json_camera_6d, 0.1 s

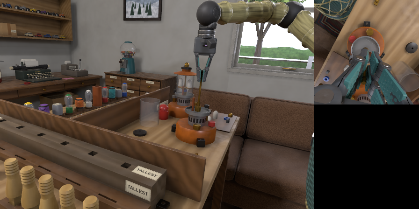R 175 -110 817, -5 96 27, -98 -10 17, 7. Camera 358, 5 -96 -27
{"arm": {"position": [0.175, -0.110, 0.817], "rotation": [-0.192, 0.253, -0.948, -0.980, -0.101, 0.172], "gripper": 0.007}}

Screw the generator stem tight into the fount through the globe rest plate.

{"arm": {"position": [0.169, -0.111, 0.820], "rotation": [-0.626, 0.185, -0.757, -0.778, -0.208, 0.593], "gripper": 0.000}}
